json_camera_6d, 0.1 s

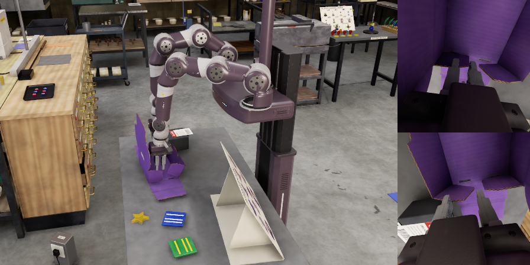R -198 45 1997, 1 89 45, -95 16 -28, 47. L -180 156 1807, -7 89 45, 94 -10 34, 19. Base. Camera 1026, -1 -89 -45
{"right": {"position": [-0.198, 0.045, 1.997], "rotation": [0.325, 0.425, -0.845, -0.946, 0.156, -0.285], "gripper": 0.047}, "left": {"position": [-0.180, 0.156, 1.807], "rotation": [-0.344, -0.450, 0.824, 0.936, -0.096, 0.338], "gripper": 0.019}, "base": [0.000, 0.000, 0.000]}

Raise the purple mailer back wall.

{"right": {"position": [-0.212, 0.052, 1.995], "rotation": [0.326, 0.423, -0.845, -0.946, 0.152, -0.288], "gripper": 0.047}, "left": {"position": [-0.180, 0.158, 1.808], "rotation": [-0.346, -0.448, 0.825, 0.936, -0.102, 0.337], "gripper": 0.019}, "base": [0.000, 0.000, 0.000]}
